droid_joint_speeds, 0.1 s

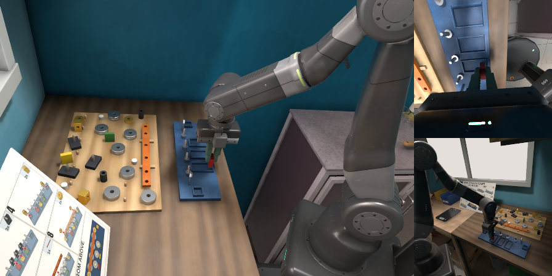R joints 0 30 104 0 47 -120, 456 -63 915, 0 0 -100, -87 -49 0, 11. Torso joints 443. Base. Camera 335 555 1509, 18 -75 -64, -92 -36 17

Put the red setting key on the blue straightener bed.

[0.00, 0.07, 0.01, 0.00, -0.08, 0.00, 1.00, 0.000, 0.000, 0.000, 0.00]
